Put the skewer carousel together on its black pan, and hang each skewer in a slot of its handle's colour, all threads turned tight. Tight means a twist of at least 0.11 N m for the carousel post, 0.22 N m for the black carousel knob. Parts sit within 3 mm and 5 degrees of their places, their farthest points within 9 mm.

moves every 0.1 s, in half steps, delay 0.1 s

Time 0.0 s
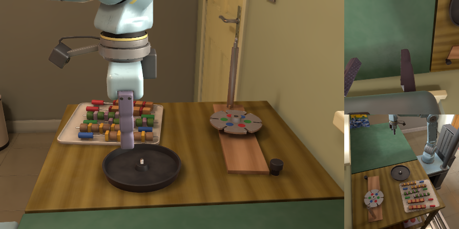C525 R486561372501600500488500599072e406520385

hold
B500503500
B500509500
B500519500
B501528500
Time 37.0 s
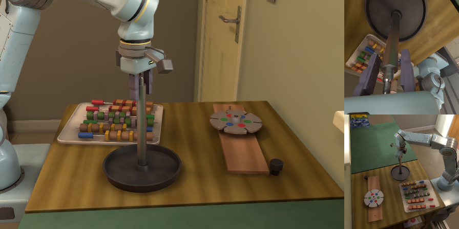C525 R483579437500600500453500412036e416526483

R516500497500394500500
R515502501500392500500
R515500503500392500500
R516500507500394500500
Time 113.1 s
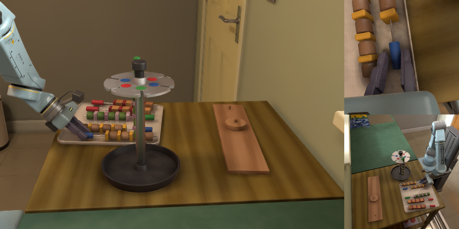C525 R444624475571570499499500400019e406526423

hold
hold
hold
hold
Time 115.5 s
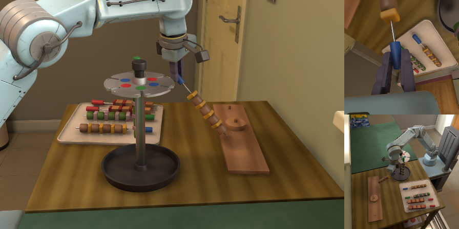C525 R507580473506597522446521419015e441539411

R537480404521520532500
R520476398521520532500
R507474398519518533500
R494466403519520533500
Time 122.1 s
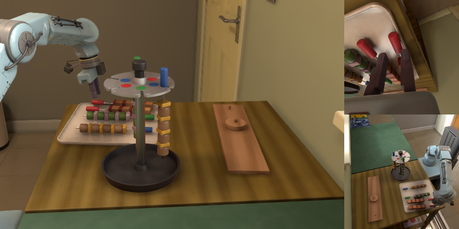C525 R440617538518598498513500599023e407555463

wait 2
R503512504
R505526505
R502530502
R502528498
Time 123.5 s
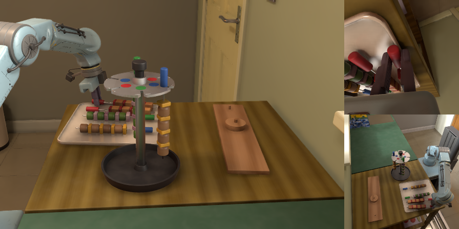C525 R441625538517599498514500599016e408557464

R500492498
R502478500
R502458500505504503500
R498446492510510510500
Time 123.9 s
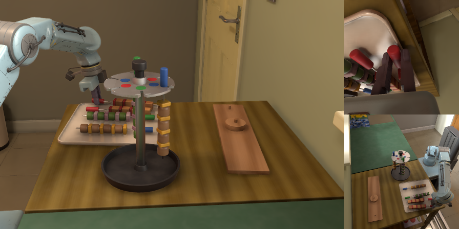C525 R441623538517599498513500599015e408557463

R496434472518514519500
R498428453523520524500
R494424434526522525500
R490428424525522523500
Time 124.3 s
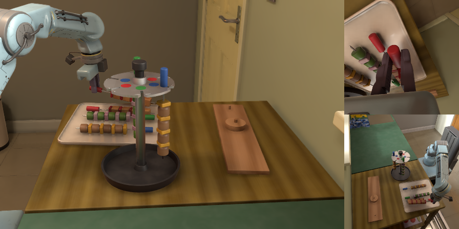C525 R441609533504600509524490597015e410546453

R487432417523520524500
R484436413521518524500
R482442412521518522500
R481444410521520522500
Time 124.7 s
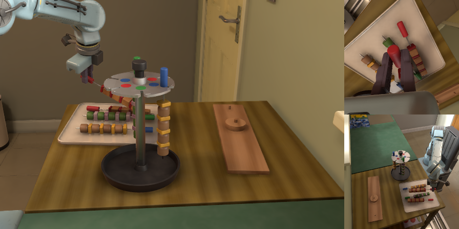C525 R438595515489595528542479589015e409530429

R481450408521520524500
R482454406523520524500
R484456403523518524500
R490460402523518524500
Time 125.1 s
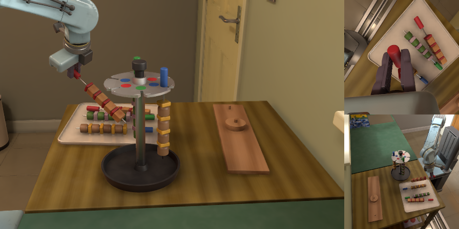C525 R434583495478586546559474576015e400520406

R498464400523520524500
R504468399521520524500
R514472399521520524500
R526474401523518524500
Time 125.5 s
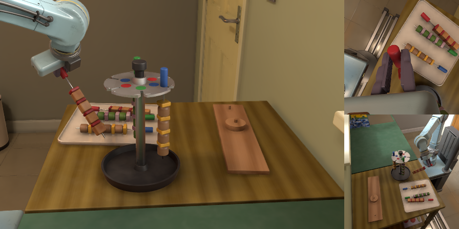C525 R433575473472571564574474562015e387517391

R535476403523518524500
R543480403521518522500
R550482408521518522500
R559482410521518522500
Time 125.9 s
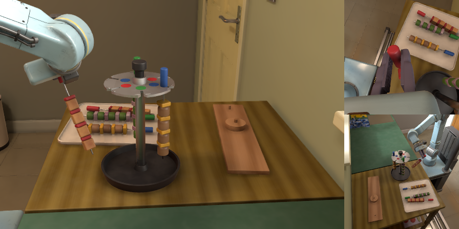C525 R440570451471554579586478546015e382517385

R568480412521518522500
R571480418523518524500
R572482432524520526500
R569482449524520526500
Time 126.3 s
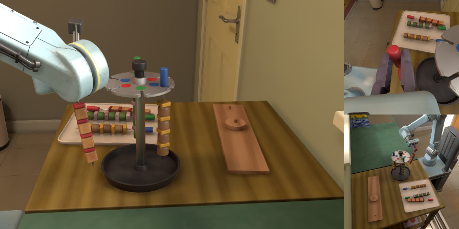C525 R454566432476535591595488530015e391517386

R547486472520516518500
R527492490513512512500
R508496500506506507500
hold
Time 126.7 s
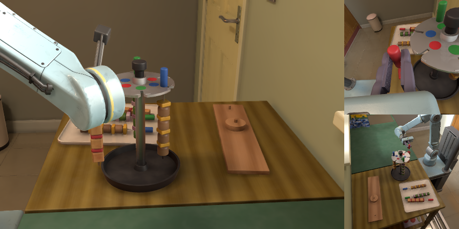C525 R464563425483519597598499517015e401518388

hold
R500500500
R502500502
R515502513
R527504523
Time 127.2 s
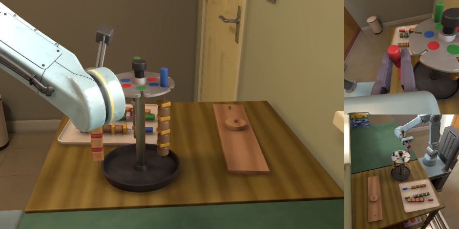C525 R465563425484518597599500517015e401518388

R532506526
R529504523
R524504519
R520504518
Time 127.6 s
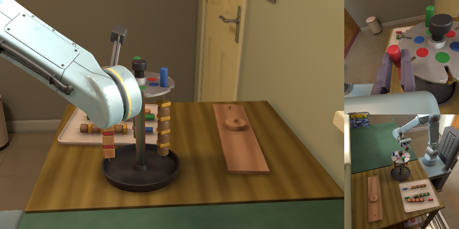C525 R471564430483518597599500517015e407520390

R515504513
R512504510
hold
hold
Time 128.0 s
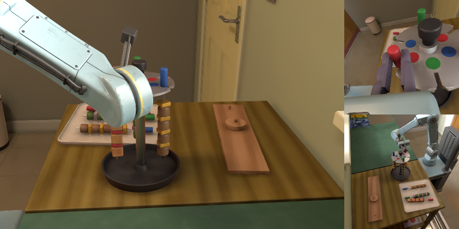C525 R475565434483518597599500517015e410521392

hold
hold
R502504500
R502508502500500500510
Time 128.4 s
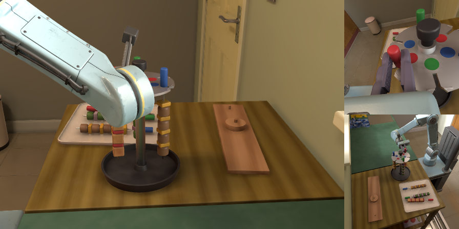C525 R475565434484518597599500517015e410521392

R500506502500500500508
R500502500
hold
hold
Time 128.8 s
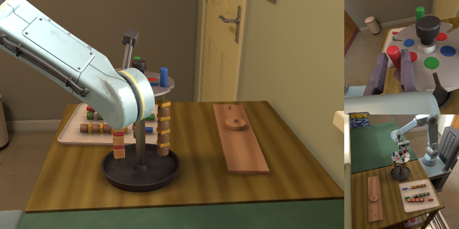C525 R475566434484518597599500517023e411521392

R504500497
R506498491
R509494476
R507488464
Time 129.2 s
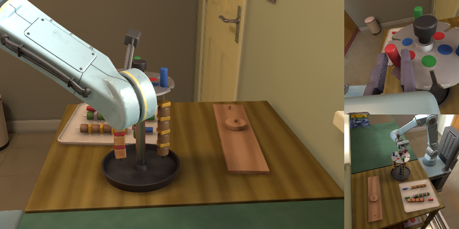C525 R476565432484518597599500517023e412521392

R506488460
R506492462
R505494466
R504494473
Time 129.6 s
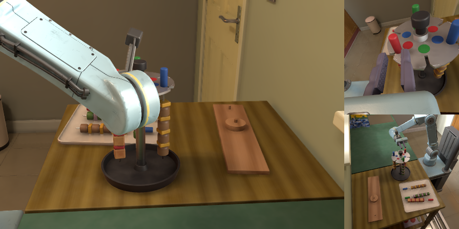C525 R478563424484518597599500517023e413521389

R503496483
R501500496
hold
hold
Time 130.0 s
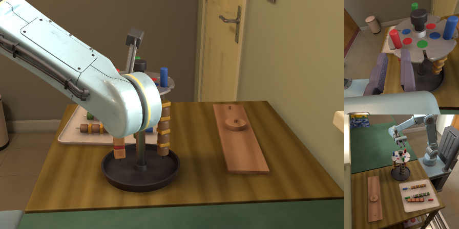C525 R478563421484518597599500517023e414522388

hold
R500500498 B500501500
R501500494 B500503500
R502500491 B500505500
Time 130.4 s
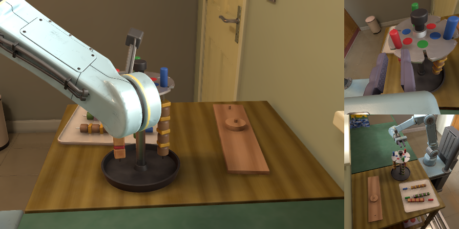C525 R478563421484518597599500517023e414522388

R501500487 B500506500
R501500485 B500508500
R502500481 B500510500
R502500479 B500511500
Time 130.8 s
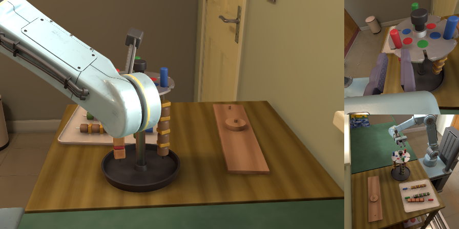C525 R478563421484518597599500517023e414522390

R503500475 B501512500
R503500473 B501513500
R505500474 B500514500
R500498471 B500515500
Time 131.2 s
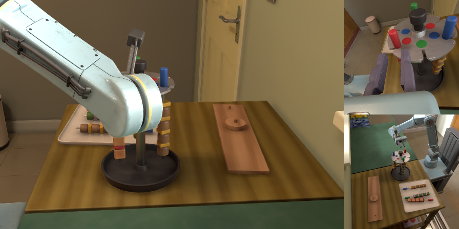C525 R478563421484518597599500517023e415522393

R504500469 B500516500
R504500469 B500516500
R502500469 B500516500
R503502467 B500516500
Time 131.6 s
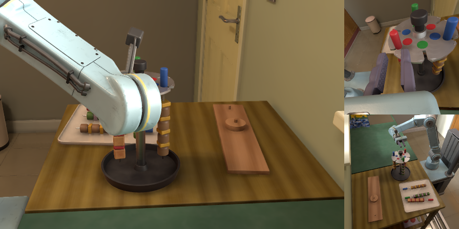C525 R478562421484518597599500517023e416523397

R504500469 B501516500
R502500471 B501515500
R502500471 B500515500
R501498473 B500514500
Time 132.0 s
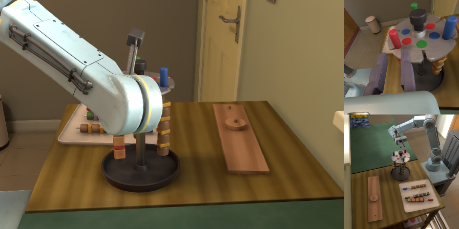C525 R478563421484518597599500517023e417524401

R505500474 B500513500
R503502477 B500511500
R502500479 B500510500
R503500483 B500509500
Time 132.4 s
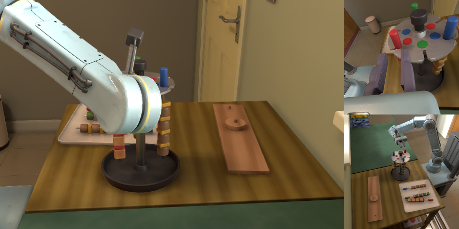C525 R478563421484518597599500517023e418525403

R501500485 B500507500
R500500490 B500506500
R500500492502500500500
B500502500
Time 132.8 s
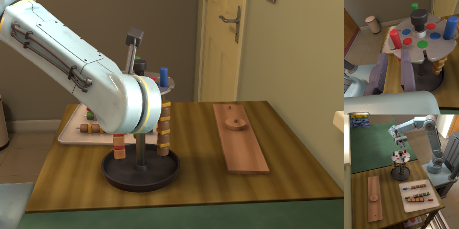C525 R478563421484518597599500517023e418525405

hold
hold
R500500500
hold
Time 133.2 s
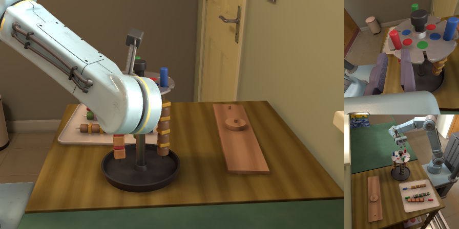C525 R478563421484517597599500517023e418525405

hold
R502496489495506505500
R504492479488512511500e488494500
R504482479479520517500e476490511
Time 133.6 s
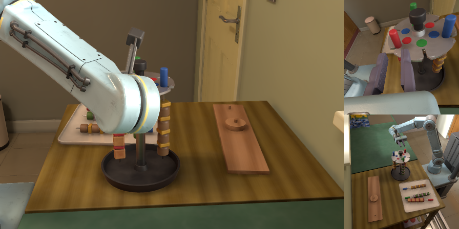C525 R478562419486520597599503514023e418525405

R503474487474526522500
R501466506472528524500
R501462524472528524500
R503462544472526522500
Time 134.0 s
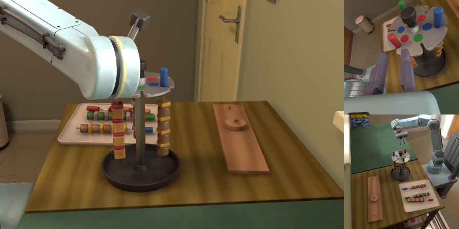C525 R479556419500537593598520492023e411522409

R506464558472526522500
R508468570474528524500
R510474578474528524500
R514484585474526522500
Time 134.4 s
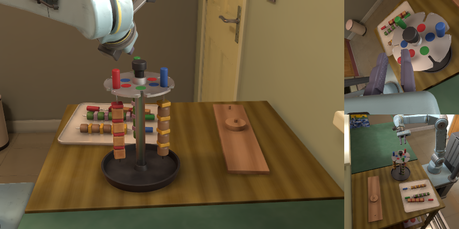C525 R480548432509556582589532468023e400519416

R517492592474526522500
R518504596472528524500
R521518600472528524500
R523532599472528524500
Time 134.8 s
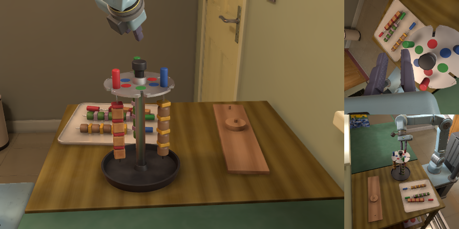C525 R484548452514573566574537444023e396518420

R520546594472528524500
R516562585470528525500
R514574575472528524500
R509586563472528522500
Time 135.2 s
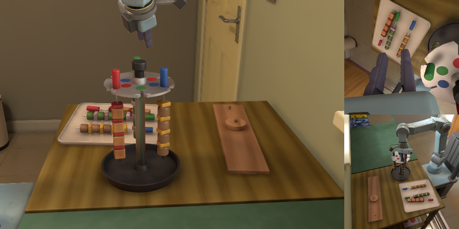C525 R488559472511588546554534423023e402520429

R504594550472526522500
R500600537474526522500
R497604525476526521500
R492606518477524519500
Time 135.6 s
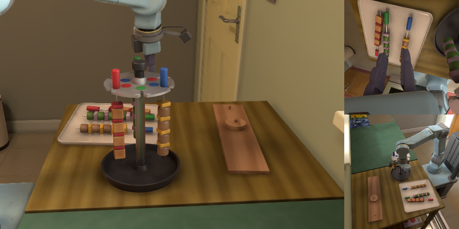C525 R489580482503597526531524408023e410524440

R488608511477522519500
R485608505475524519500
R486608503475524519500e526536568
R488592500479520519500e519540574
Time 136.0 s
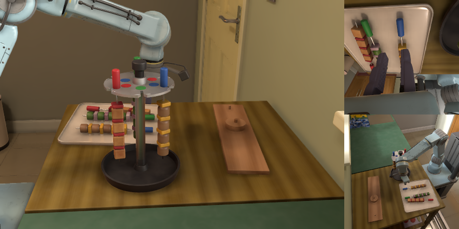C525 R486604485491599509511510401023e417530451

R490570502484516513500e515538564
R494540499491510508500e508524539
R498516500496504503500
R500502500
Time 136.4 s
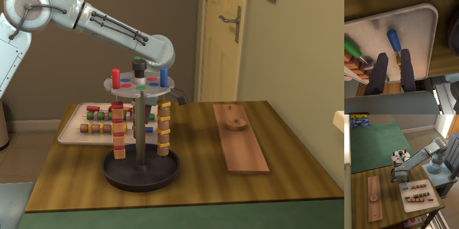C525 R484617485483598500501500400023e420537464

hold
hold
R500508500
R502520500e502512520
R502530502e498518531
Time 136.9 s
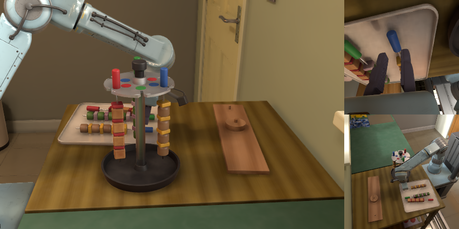C525 R484617485483599500500500400023e420538464

R498532502e499520533
R498526500e497516527
R498520500500500500493e498514521
R500512500e497510517
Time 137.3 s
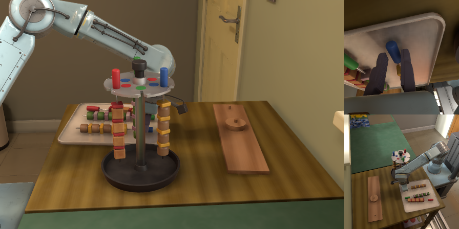C525 R484624485483599500501500400023e419541471

R500504502e497508515
R501500504e498506509
hold
hold
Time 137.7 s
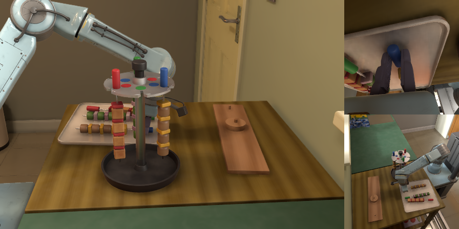C525 R484625486483599500500500400016e419543474

R498500500500500500484
hold
R500500500
hold
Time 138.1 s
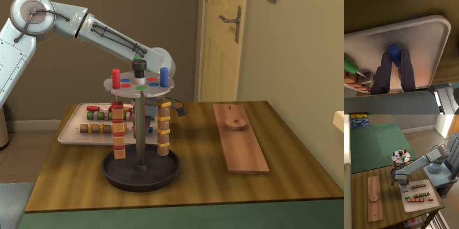C525 R484625486483599500500500400016e419543474

hold
Re496506511
Re491514526
Re489520535
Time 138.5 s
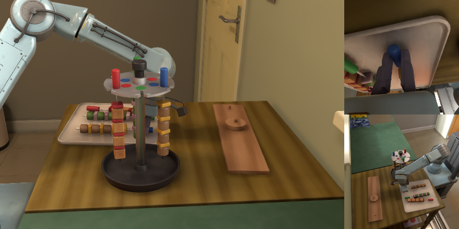C525 R484625486483599500500500400015e419544475

Re489524535
R500500498e489526537
Re489528537
Re491530537
